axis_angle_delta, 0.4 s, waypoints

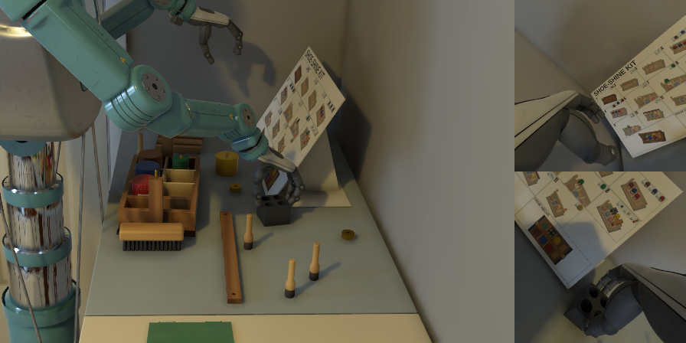R 520 -15 49, 0 0 -100, 97 23 0, 54, tips 15 10 125, 24 79 125, 6 79 125. L 415 369 264, 28 8 -96, -91 -28 -30, 55, tips 16 -11 124, 24 -82 125, 6 -81 125. Base. Camera 325 -1510 800, 9 91 -41, 100 -8 5

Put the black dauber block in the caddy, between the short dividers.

right position: -2.0 1.1 3.9; rotation: 0.00 -0.01 1.00 7.4; gripper: 3.9; thumb: 0.1 2.1 -0.3; index: -0.1 -1.1 -0.2; middle: 0.0 -1.1 -0.3
left position: 0.0 0.0 0.0; gripper: 5.5; thumb: 0.0 0.0 0.0; index: 0.0 0.0 0.0; middle: 0.0 0.0 0.0
base: 0.0 0.0 0.0
